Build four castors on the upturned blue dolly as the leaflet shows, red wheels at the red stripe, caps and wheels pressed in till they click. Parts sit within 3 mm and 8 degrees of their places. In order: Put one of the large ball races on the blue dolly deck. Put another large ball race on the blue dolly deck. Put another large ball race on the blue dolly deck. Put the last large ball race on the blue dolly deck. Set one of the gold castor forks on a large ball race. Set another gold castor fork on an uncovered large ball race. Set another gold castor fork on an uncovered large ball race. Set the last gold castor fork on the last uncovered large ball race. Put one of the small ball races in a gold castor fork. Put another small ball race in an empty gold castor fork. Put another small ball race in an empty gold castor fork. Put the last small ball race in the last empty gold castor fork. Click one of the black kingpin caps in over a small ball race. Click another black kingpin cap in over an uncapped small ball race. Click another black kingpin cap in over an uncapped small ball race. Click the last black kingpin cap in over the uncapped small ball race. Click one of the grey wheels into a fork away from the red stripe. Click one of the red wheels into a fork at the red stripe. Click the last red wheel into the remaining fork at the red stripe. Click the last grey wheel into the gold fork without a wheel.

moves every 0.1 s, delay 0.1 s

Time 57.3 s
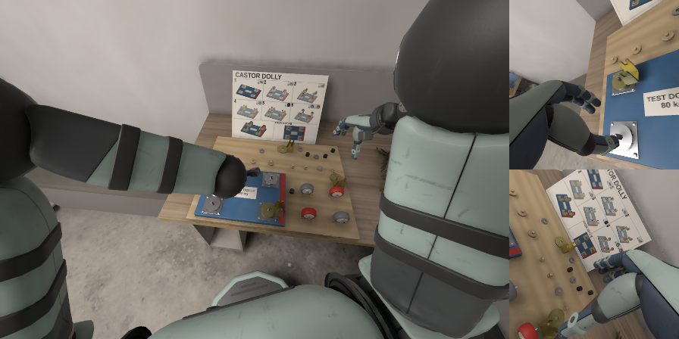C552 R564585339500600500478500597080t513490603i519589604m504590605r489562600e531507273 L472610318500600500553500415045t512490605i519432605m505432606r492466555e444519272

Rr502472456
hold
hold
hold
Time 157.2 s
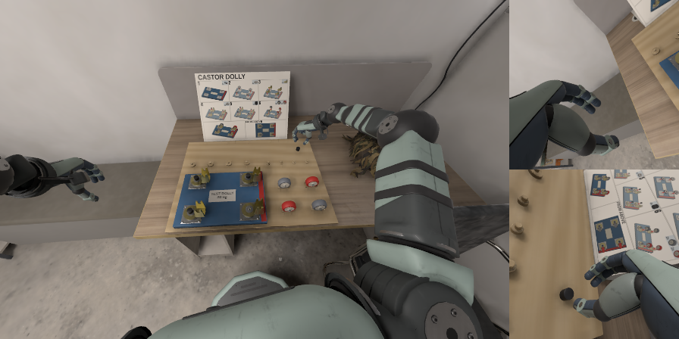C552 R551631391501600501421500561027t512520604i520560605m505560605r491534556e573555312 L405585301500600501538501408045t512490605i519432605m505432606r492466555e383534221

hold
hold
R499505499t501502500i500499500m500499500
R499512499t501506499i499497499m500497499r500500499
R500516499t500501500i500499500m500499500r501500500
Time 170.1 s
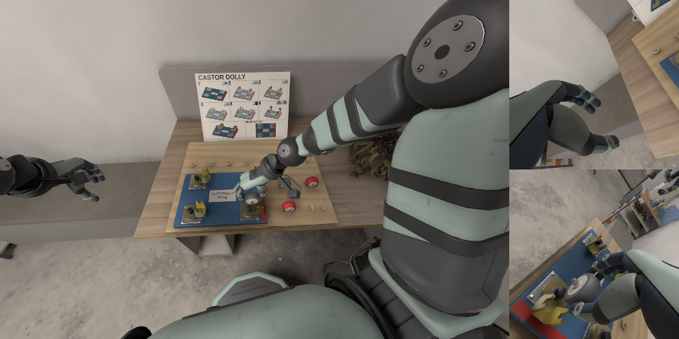C552 R494615313500600501400500495042t513513605i521568605m505567605r492536547e540511284 L405585301500600501538501408045t512490605i519432605m505432606r492466555e383534221

R449499496
R450499496
R452499495e481511505
R456499496e491512511
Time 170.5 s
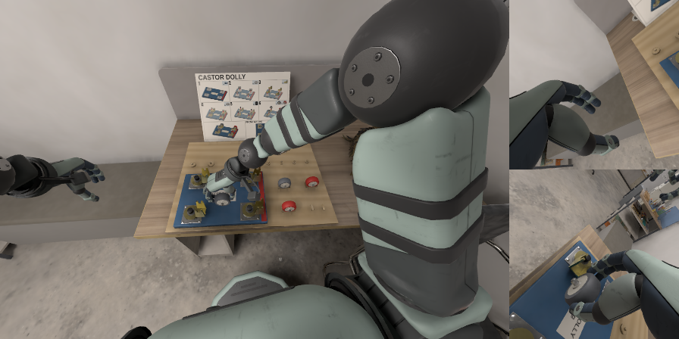C552 R468615311500600501400500495042t514513605i521568605m505567605r492536547e525515284 L405585301500600501538501408045t512490605i519432605m505432606r492466555e384534221

R465498497e493511511
R475498498
R485498498t502526494i498486498m500487497r500501500
R494499498t501521496i498489499m500489498
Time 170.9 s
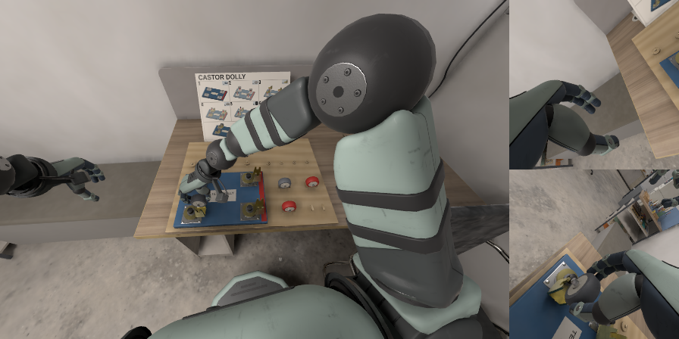C552 R455614310500600501400500495042t514513605i521568605m505567605r492536547e522518286 L405585301500600501538501408045t512490605i519432605m505432606r492466555e384533221

R500499499
Rm500489497
hold
hold
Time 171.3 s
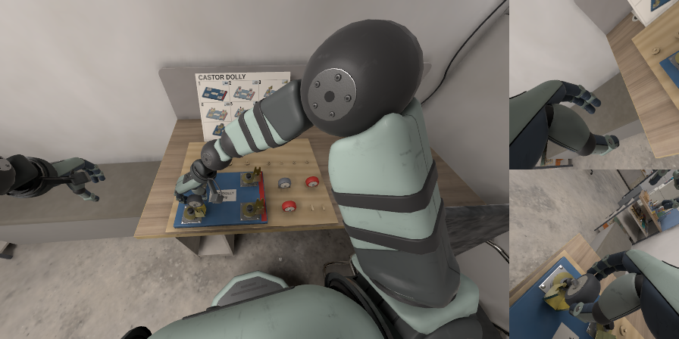C552 R453614310500600501400500495043t513512605i520568606m506567605r492536547e521519286 L405585301500600501538501408045t512490605i519432605m505432606r492466555e384534221

Rt501523495i499489498
R502499500t502526494i499487498m499488497
Rt502529492i499486497m499486496
Rt502530492i498485498
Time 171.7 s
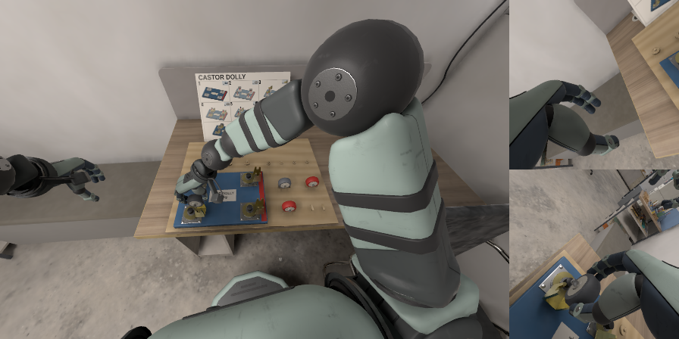C552 R453614310500600501400500495042t513512605i520567605m505567605r492536547e522519286 L405585301500600501538501408045t512490605i519432605m505432606r492466555e384534221

R502499499
hold
R501500499500499500500t501522495i499488498m501489497
R501501499t501523495
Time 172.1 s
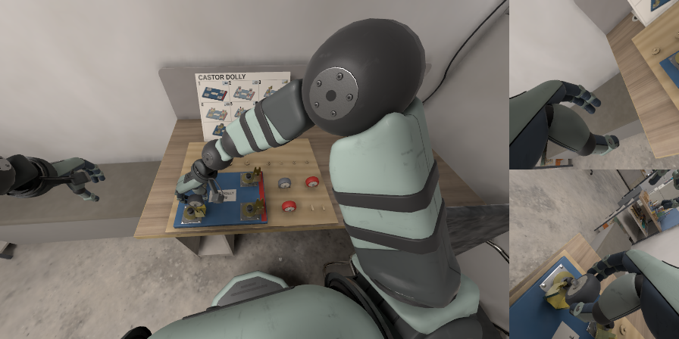C552 R453614310500600501400500495042t513512605i519568606m504567605r492536547e522519286 L405585301500600501538501408045t512490605i519432605m505432606r492466555e384534221

R500503500500499500500
R501508500
R501513499e500509511
R501514499e503511515
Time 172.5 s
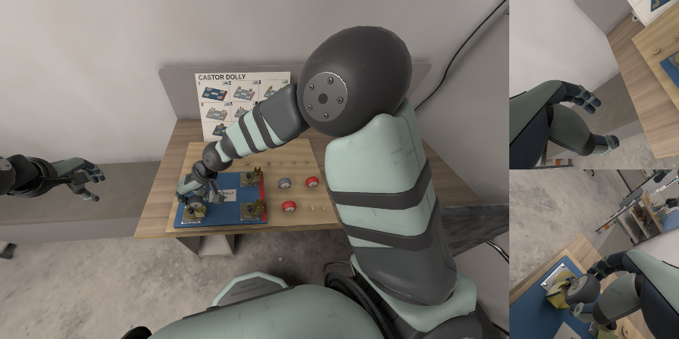C552 R453617310500600501400500494042t513512605i520567605m505567605r492536547e521520287 L405585301500600501538501408045t512490605i519432605m505432606r492466555e384534221

R501514499
R502514499
R501513499
R501511499
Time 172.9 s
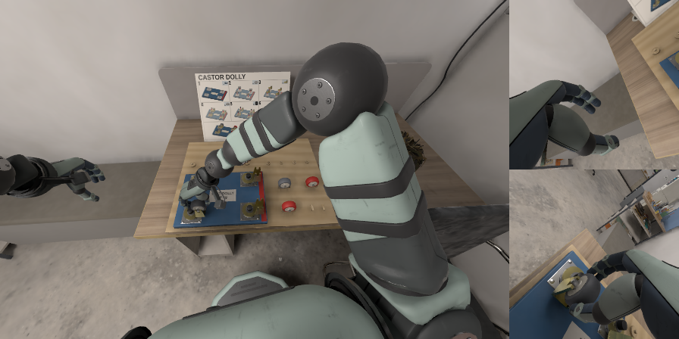C552 R453624310500600501400500494042t513512605i520567605m505567605r492536547e521524292 L405585301500600501538501408045t512490605i519432605m505432606r492466555e383534221

R501509499
R501507499
R501508499t501527493i499488498m500488497e501508509
R501508499t502531492i499486498m500487497e502508509
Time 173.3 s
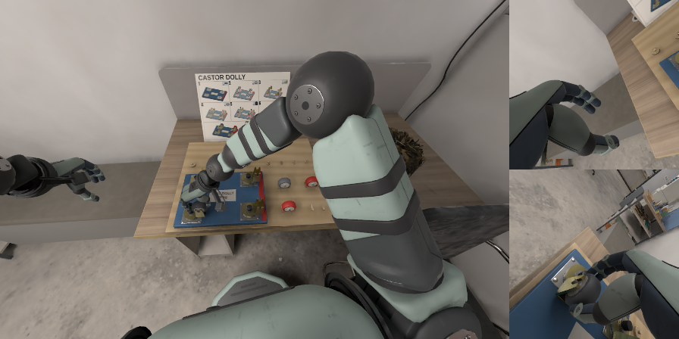C552 R453626310499600501400499494042t513511605i520567605m505566605r492536547e519526294 L405585301500600501538501408045t512490605i519432605m505432606r492466555e383534222

R502507499t503534490i498485497m500486496
R502502499
R502497499t503533491m500485497e505500502
R501496499
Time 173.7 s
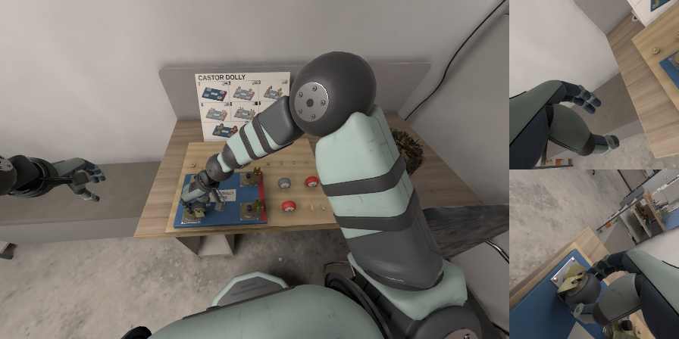C552 R453626310500600501400500494042t513512604i520567605m505566604r492536547e521527295 L405585301500600501538501408045t512490605i519432605m505432606r492466555e383534222

hold
Rt502525494i499488498m500488497
hold
Rt502528493i499486498m500486496
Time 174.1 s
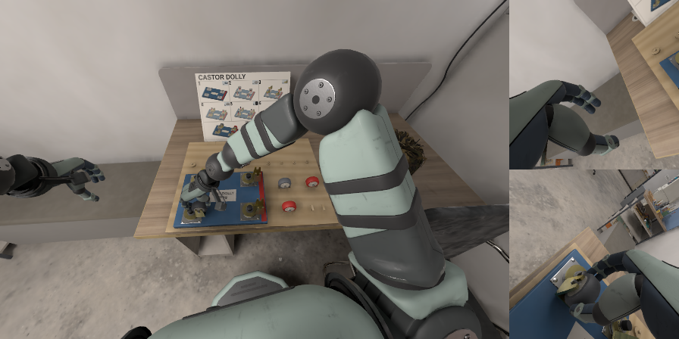C552 R453626310500600501400500494042t513512604i520567605m505567605r492536547e522526295 L405585301500600501538501408045t512490605i519432605m505432606r492466555e384534221

Rt501523495i499489498m500489497
Rt500508499i499496499m500496499
Rt500499500i499500500m500501500
Ri500501500
Rt500499500i500501500m500501500
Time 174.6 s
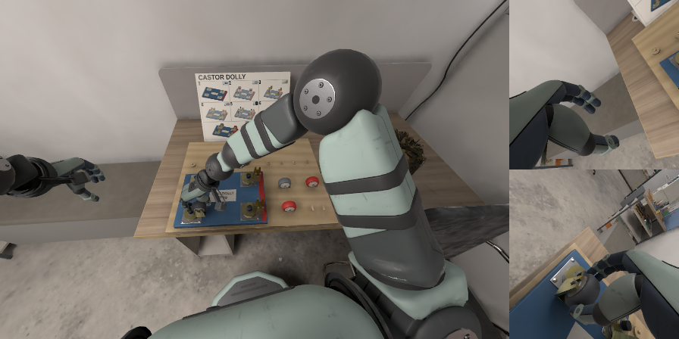C552 R453625310500600501400500494046t512510604i520568605m505568605r492536547e522526295 L405585301500600501538501408045t512490605i519432605m505432606r492466555e384534221

Ri500501500m500501500
R502498499t500498500i500503500m500503500
R502490499t500493500i500506500m500506500r500499502
R504481499t500494500i500506500m500506500r500498505
R516478500t500497500m500503500r500498505
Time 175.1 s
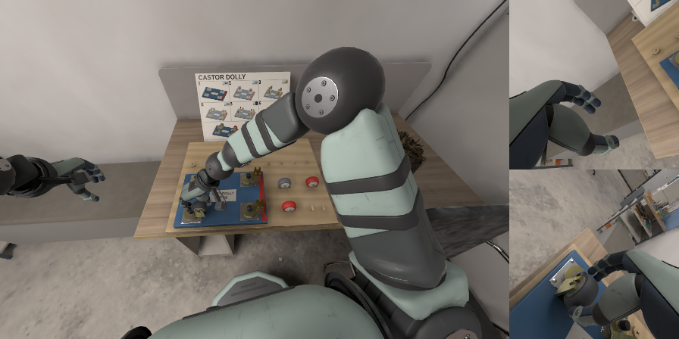C552 R453622310500600501400500494054t512505605i520573605m505573605r492536548e524523293 L405585301500600501538501408045t512490605i519432605m505432606r492466555e384534221

R531479502i500501500r500498505
R544487503i500499500r500499504
R552496503t500498500i500501500m500502500r500500503
R554501503i500502500m500503500
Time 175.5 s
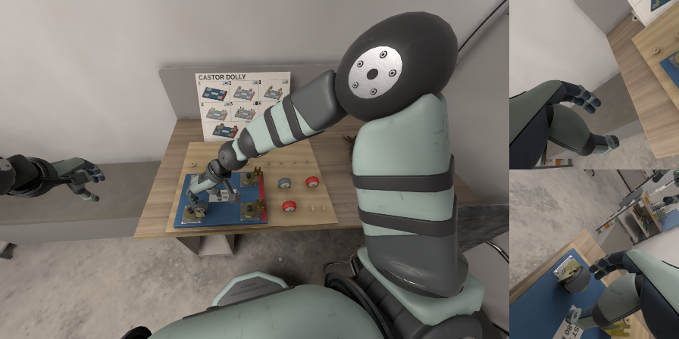C552 R465616311500600501400500494058t512504605i520575605m505575605r492533553e534518291 L405585301500600501538501408045t512490605i519432605m505432606r492466555e384534222

R554503503
R554503503m500501500
R554503503i500501500
R555503504
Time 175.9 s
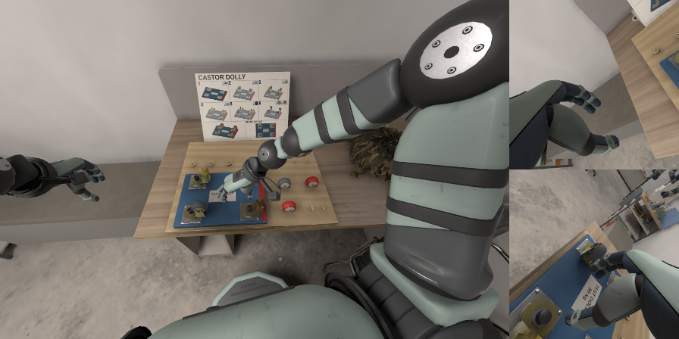C552 R488617312499600501400499494062t512502605i520576605m505577605r492534555e550515291 L405585301500600501538501408045t512490605i519432605m505432606r492466555e383534221

R554504504500501500500
R553505503
R552507503
R548511503
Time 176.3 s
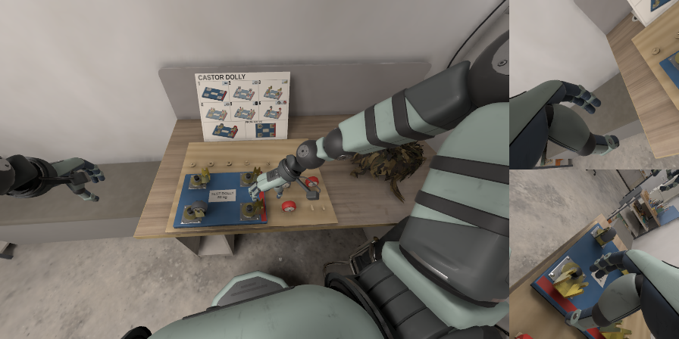C552 R511619314499600501400499495062t512502605i520577605m505577605r492534555e566515288 L405585301500600501538501408045t512490605i519432605m505432606r492466555e383534221

R541515502
R527517502
R514516501
R505509500
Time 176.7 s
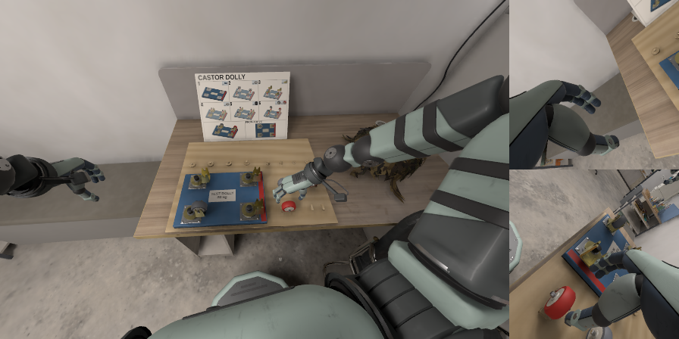C552 R528625315499600501400499495062t512502605i520577605m505577605r492534555e575519288 L405585301500600501538501408045t512490605i519432605m505432606r492466555e383534222

hold
hold
hold
hold
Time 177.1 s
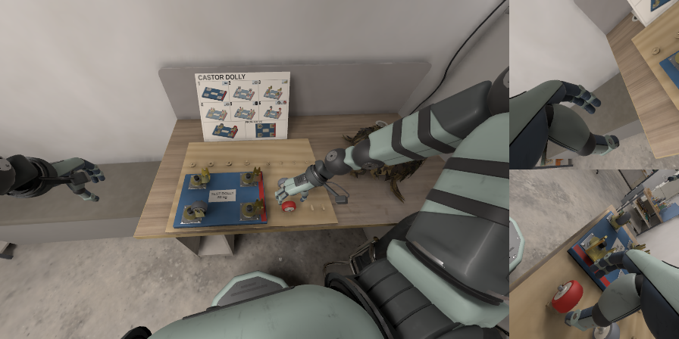C552 R530628316500600501400500495062t512502605i520577605m505577605r492534555e576520289 L405585301500600501538501408045t512490605i519432605m505432606r492466555e383534221

hold
hold
R500500499
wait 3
R500503500500501500500i500499500
R500508500t501507501i500495501m500496500
R500514499500501500500t500501500i500498500m500499500
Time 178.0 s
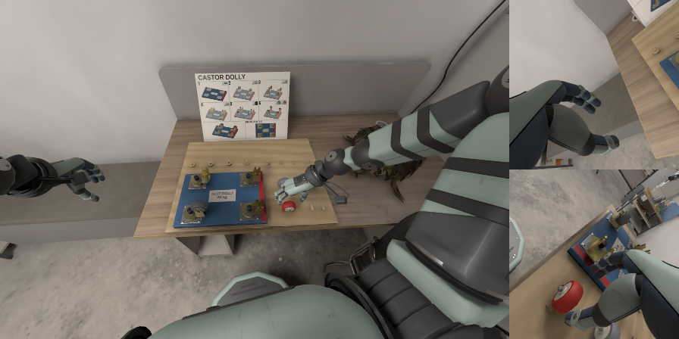C552 R529628316500600501400500495062t512502605i520577605m505577605r492534555e576521290 L405585301500600501538501408045t512490605i519432605m505432606r492466555e383534221

R501518499t500502500i500498500m500499500
R501517499t500510500i499495500m500495500r500500499
R500515499t500501500i500498500m500497500r500500501
R500509499t500502500i500496500m500494500r500500501
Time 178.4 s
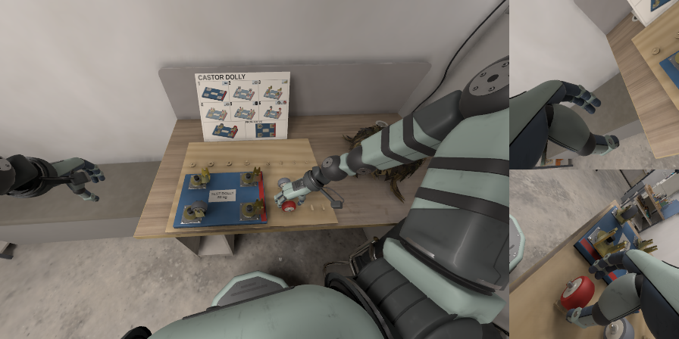C552 R529635316500600500400500496054t513507605i520573605m505574605r492534555e575525295 L405585301500600501538501408045t512490605i519432605m505432606r492466555e383534221

Rt500497500i500494500m500493500
Rt500498500i500491500m500490500
Ri500495500m500495500
Rt500507500m500497499r500500499
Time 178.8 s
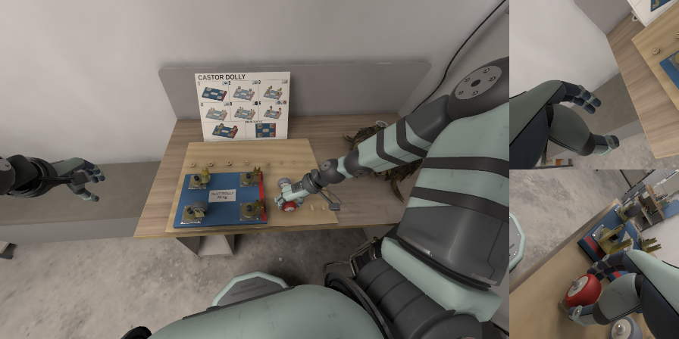C552 R529637316500600501400500496047t512506605i520566606m505566606r492534556e575527297 L405585301500600501538501408045t512490605i519432605m505432606r492466555e383534221

Rt501519498i499493499m500493498r500500497
Rt502529494i499488497m500488496
R501498499i499487497m500487496
R501490499t502529493i499483496m499483495r500500498
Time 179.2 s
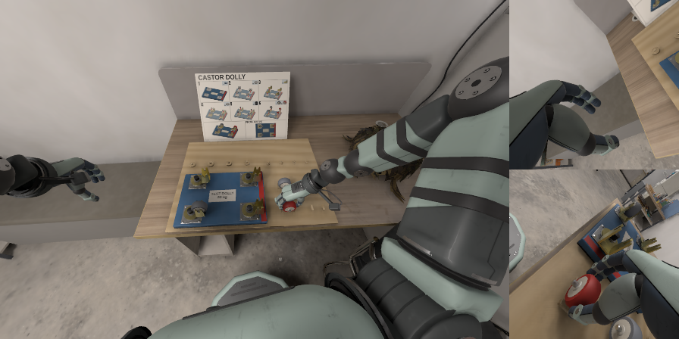C552 R529637316500600501400500496043t512510605i520566605m505566605r492534553e575527297 L405585301500600501538501408045t512490605i519432605m505432606r492466555e383534221

R498481499r500500498
R487474497i498483497r500500498
R475470495t503529493r500500498
R466468495500501500500
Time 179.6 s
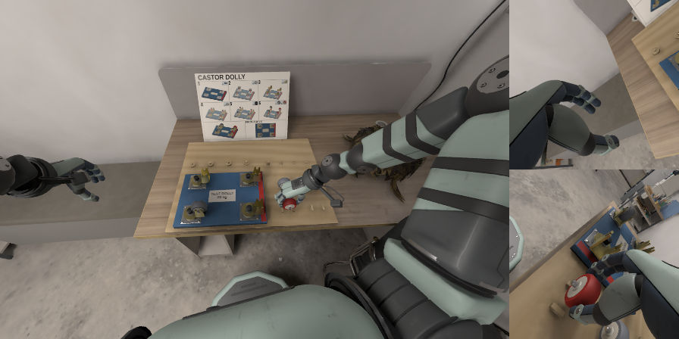C552 R525629315500600501400500496042t512510605i521565605m504564605r492534551e572520291 L405585301500600501538501408045t512490605i519432605m505432606r492466555e383534221

R462468494m501486496r500500498
R463472494
R467478494500501500500
R475488496r500501498
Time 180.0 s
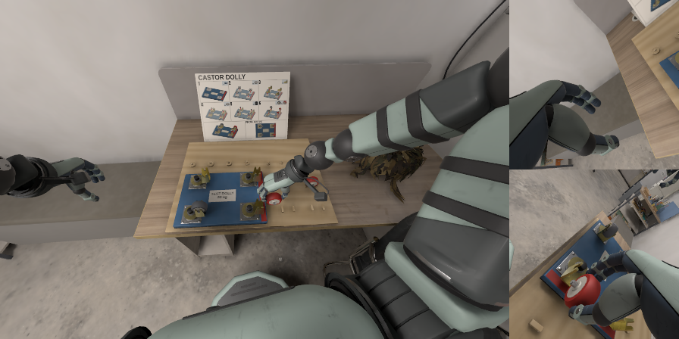C552 R510616313500600501400500497042t512510605i521565605m505564605r492534549e564513285 L405585301500600501538501408045t512490605i519432605m505432606r492466555e383534222

R483496497
R492500499
hold
Rr500501500
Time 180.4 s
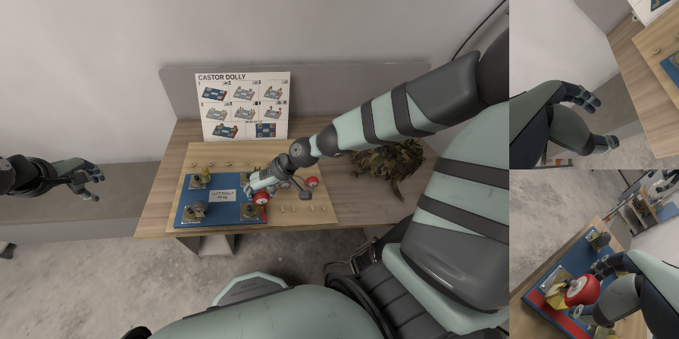C552 R503614312500600501400500498042t512510605i521565605m505564605r492535547e561512285 L405585301500600501538501408045t512490605i519432605m505432606r492466555e383534221

hold
hold
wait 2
R502500499
hold
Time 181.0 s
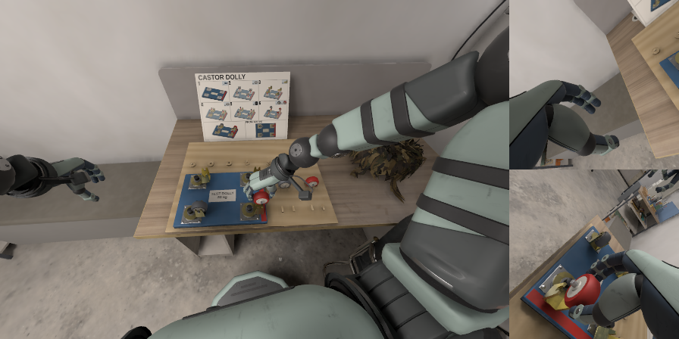C552 R503615312500600501400500498042t512510605i521565605m505564605r492536547e561512285 L405585301500600501538501408045t512490605i519432605m505432606r492466555e383534221

hold
hold
R499501499501502500500t504532492i497483496m499485495
R498504500503504501500
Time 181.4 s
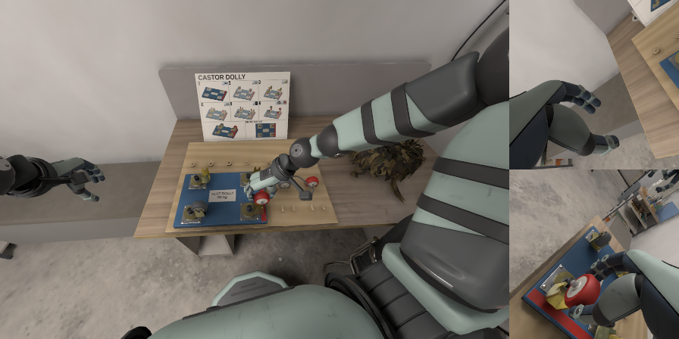C552 R503615312500600501400500499042t512510605i520565605m505564605r492536547e561512285 L405585301500600501538501408045t512490605i519432605m505432606r492466555e383534221

R499508500502504501500
R500512499
R500515499
R501515499
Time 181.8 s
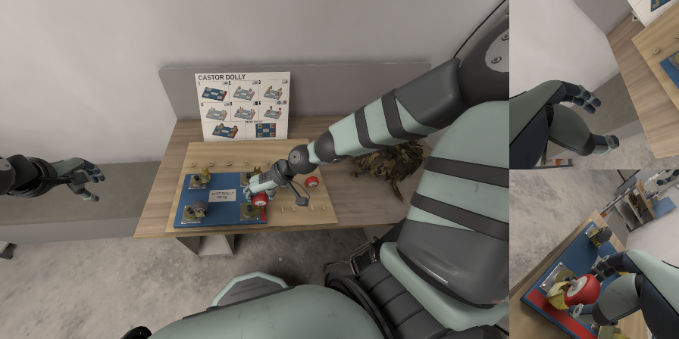C552 R502619312500600503400499503042t513510605i519565605m504564605r492536547e560514288 L405585301500600501538501408045t512490605i519432605m505432606r492466555e383534222

R501514499
R501513499
R501511499
R501509500
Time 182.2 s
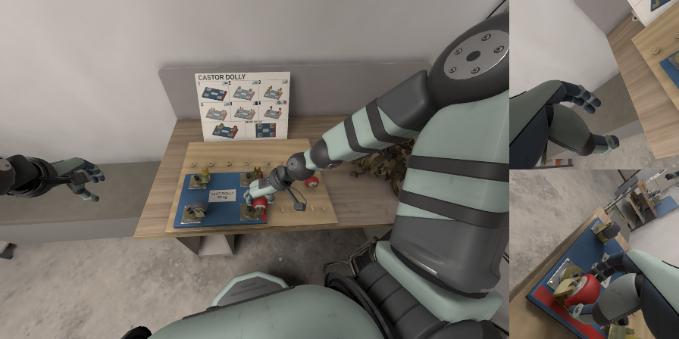C552 R503625312500600503400500502042t513510605i519565605m504564605r492536547e558518293 L405585301500600501538501408045t512490605i519432605m505432606r492466555e383534221

R500508499t502532492m501485495
R501508499
hold
hold
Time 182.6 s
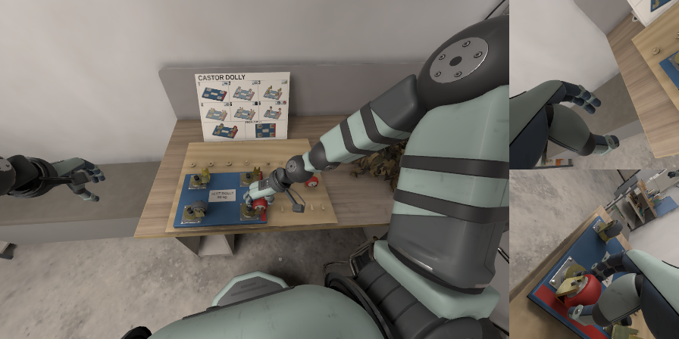C552 R502627313499600503400499502042t513508605i519564605m505563604r492536547e557520296 L405585301500600501538501408045t512490605i519432605m505432606r492466555e383534222

R501501500
R502496499
R501496499
hold
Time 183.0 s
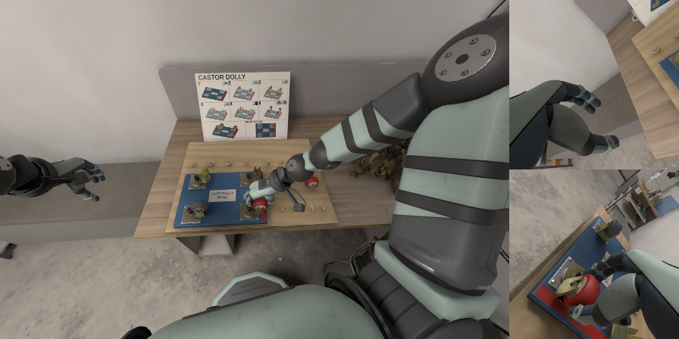C552 R503626312500600503400500503042t513509605i519564605m505563605r492536547e558519294 L405585301500600501538501408045t512490605i519432605m505432606r492466555e383534221

hold
hold
Rt502525496i499488498m500488497
Rt500509499i500496499m500496499
Rt500499500i499500500m500500499
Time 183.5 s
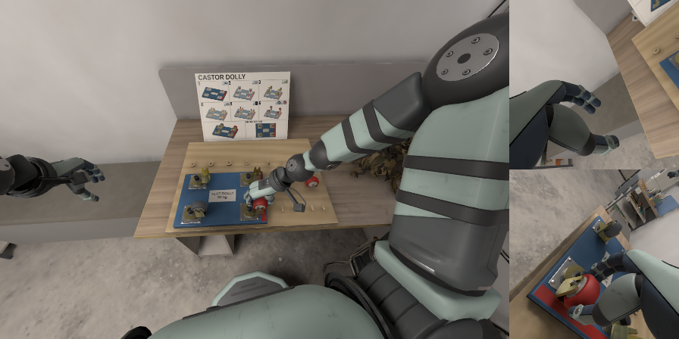C552 R502626312500600503400500503042t513509605i520564605m505563605r492536547e558518294 L405585301500600501538501408045t512490605i519432605m505432606r492466555e383534221

Ri500501500m500501500
Rt500499500
R501498499i500501500m500501500
R501491499t500498500i500503500m500503500
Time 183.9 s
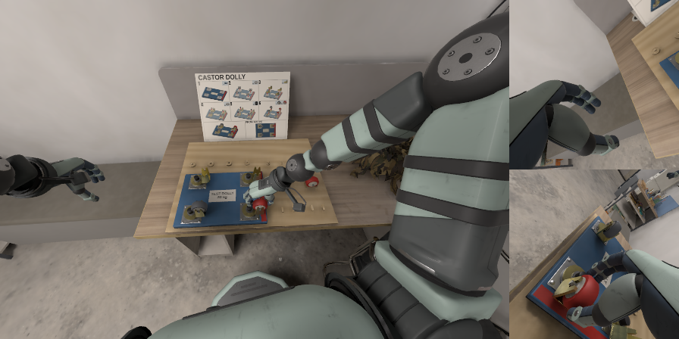C552 R502626312500600503400499502046t513506605i520566605m505565605r492536547e558518294 L405585301500600501538501408045t512490605i519432605m505432606r492466555e383534221

R503483500t500495500i500506500m500507500r500499502
R512479506t500496500i500507500m500508500r500499504
R524481512500499500500t500499500r500499504
R535489518t500501500i500503500r500499505
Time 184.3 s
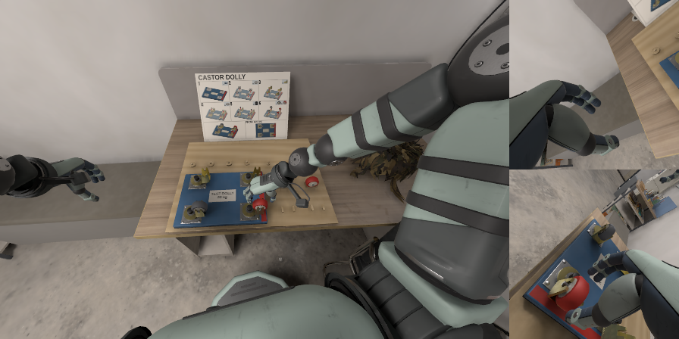C552 R505620313500600503400499503055t513503605i520571605m505571605r492535549e561515289 L405585301500600501538501408045t512490605i519432605m505432606r492466555e383534221

R542499523500499500500t500499500i500503500m500503500r500499504
R544505524499498500500i500504500m500504500r500499503
R544506524r500500502
R544506524499498499500
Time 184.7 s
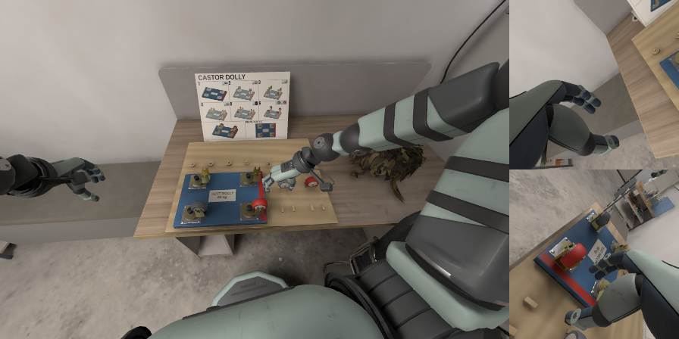C552 R523618324499600502400499500061t513502605i520576605m505576605r492534555e574518288 L405585301500600501538501408045t512490605i519432605m505432606r492466555e383534221

R544507523499498499500
R543508523500498500500
R543509523500498500500
R539510521
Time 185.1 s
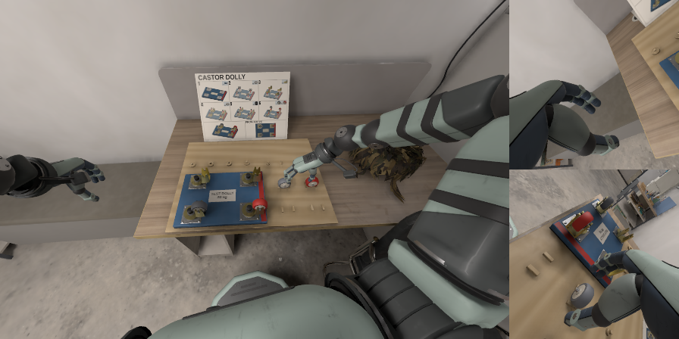C552 R540621333500600501400500497063t513502605i520577605m505577605r492534555e579523290 L405585301500600501538501408045t512490605i519432605m505432606r492466555e383534221

R534511518
R524511512
R514510507500499500500
R506506503
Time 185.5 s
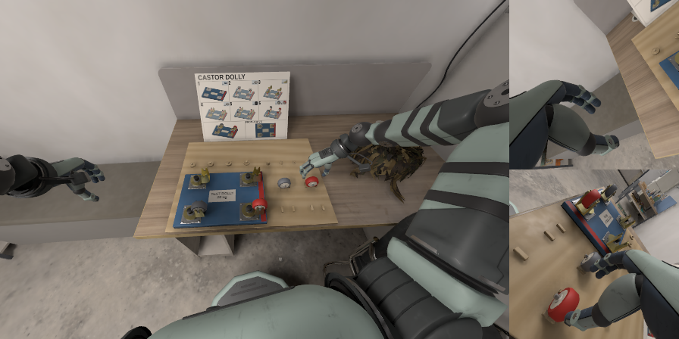C552 R554626341500600501400500496063t513502605i520577605m505577605r492534555e584530293 L405585301500600501538501408045t512490605i519432605m505432606r492466555e383534221

hold
hold
hold
hold
hold
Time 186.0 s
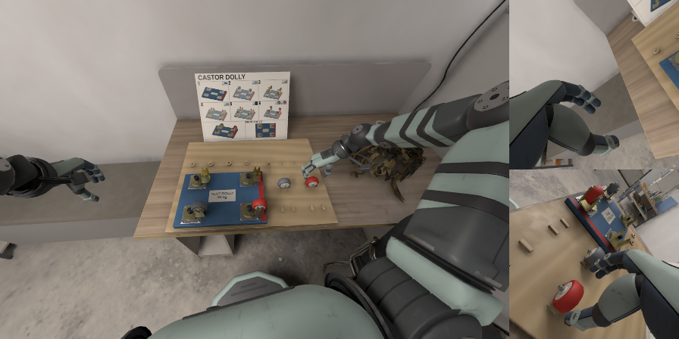C552 R556628342500600500400500495063t513502605i520577605m505577605r492534555e585532295 L405585301500600501538501408045t512490605i519432605m505432606r492466555e383534221

R499499499
hold
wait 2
R500503499t500503500i500497500m500497500
R500507500t500507500i500496500m500496500
